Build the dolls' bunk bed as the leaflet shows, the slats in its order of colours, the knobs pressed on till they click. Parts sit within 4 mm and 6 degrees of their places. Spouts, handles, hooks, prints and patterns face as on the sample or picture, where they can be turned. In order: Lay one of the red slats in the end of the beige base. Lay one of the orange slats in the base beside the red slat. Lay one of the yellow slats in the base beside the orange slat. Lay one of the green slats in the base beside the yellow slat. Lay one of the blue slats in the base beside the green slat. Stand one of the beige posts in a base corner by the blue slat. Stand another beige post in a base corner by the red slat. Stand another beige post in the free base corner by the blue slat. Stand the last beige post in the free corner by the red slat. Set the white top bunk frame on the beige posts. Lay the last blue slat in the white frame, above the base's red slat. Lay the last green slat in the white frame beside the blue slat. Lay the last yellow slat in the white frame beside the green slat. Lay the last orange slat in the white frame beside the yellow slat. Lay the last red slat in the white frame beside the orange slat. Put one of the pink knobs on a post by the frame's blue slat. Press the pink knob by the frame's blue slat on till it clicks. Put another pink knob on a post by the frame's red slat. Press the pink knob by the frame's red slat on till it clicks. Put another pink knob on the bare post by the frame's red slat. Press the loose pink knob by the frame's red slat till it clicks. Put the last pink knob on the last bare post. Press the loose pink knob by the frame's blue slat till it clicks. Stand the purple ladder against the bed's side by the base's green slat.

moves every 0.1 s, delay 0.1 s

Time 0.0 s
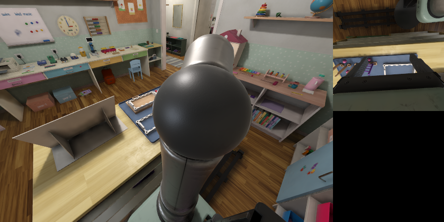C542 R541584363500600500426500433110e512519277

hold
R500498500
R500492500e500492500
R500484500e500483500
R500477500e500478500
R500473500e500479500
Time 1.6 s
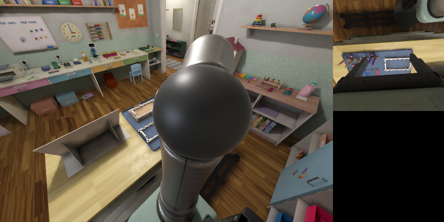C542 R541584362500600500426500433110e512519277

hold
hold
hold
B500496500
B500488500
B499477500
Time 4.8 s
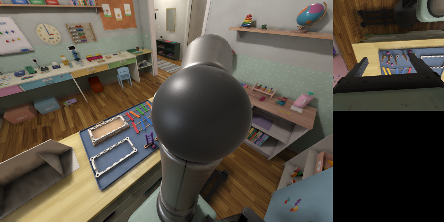C542 R537584363500600501428501431110e511519276

R462502504505492500500
R455503505506491500500
R449503505506490500500
R446504505506489501500
R446504506507489501500
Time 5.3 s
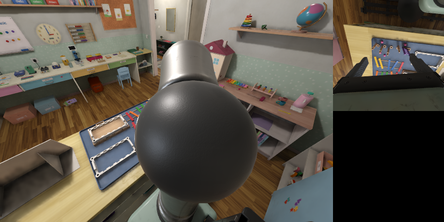C542 R516585365500599510439508421110e509519269

R446504506507490502500
R446503506506490502500
R446503506506489502500
R445504505507489503500
R445504505506490503500
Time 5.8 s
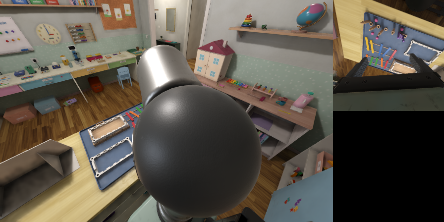C542 R483587368493597523457518411110e509519267

R446503505506490503500
R446503506506490503500
R445503505506490504500
R445503505506490504500
R445503505506490504500
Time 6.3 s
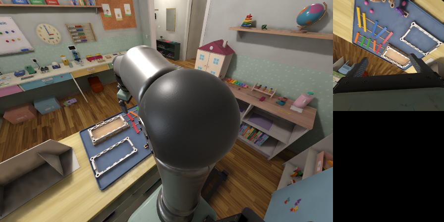C542 R453590371482593531473526407110e508519275

R445503505506490504500
R445504505505490505500
R445503505505490505500
R445503505505490505500
R445503504504490505500e490508537
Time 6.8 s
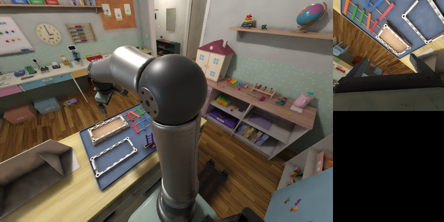C542 R426591373470589535488533406110e505520290

R445503504504491505500
R445503506504491506500
R444503504504490506500
R445503504504491506500
R445503504504491506500
